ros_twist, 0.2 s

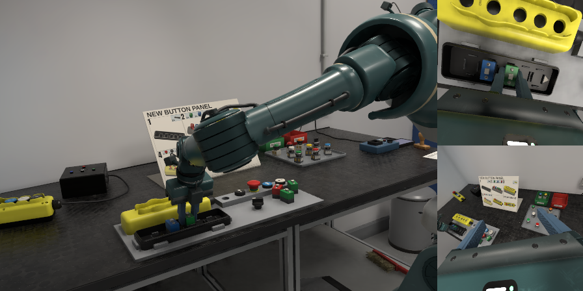R 428 -273 435, 82 35 -44, 39 -92 -1, 110. L 475 397 47, 31 -5 -95, -15 -99 0, 23. Base. Camera -307 857 459, 78 -58 -24, -60 -79 -7

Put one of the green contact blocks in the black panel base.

right_twist: {linear: {x: 0.000, y: 0.000, z: 0.000}, angular: {x: 0.00, y: 0.00, z: 0.00}}
right_gripper: {position: 0.110}
left_twist: {linear: {x: -0.003, y: 0.002, z: -0.072}, angular: {x: 0.00, y: 0.00, z: 0.00}}
left_gripper: {position: 0.012}
cmd_vel: {linear: {x: 0.000, y: 0.000}, angular: {z: 0.00}}
